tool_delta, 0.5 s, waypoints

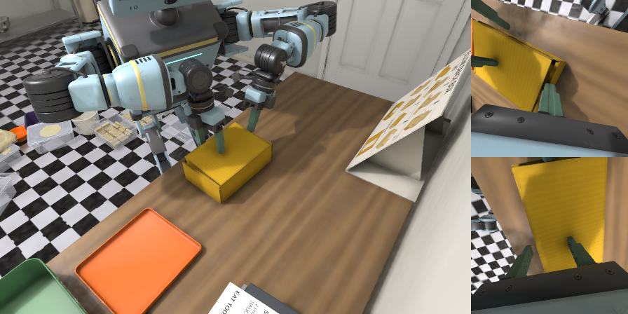R -90 557 643, 10 99 -9, 74 -14 -66, 69. L 27 565 726, -28 91 -30, 47 40 78, 0. Base. Camera 642, -3 69 73, 100 4 0

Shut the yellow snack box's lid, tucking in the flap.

R499488512501500500503 L499501503499500500500 B500500500
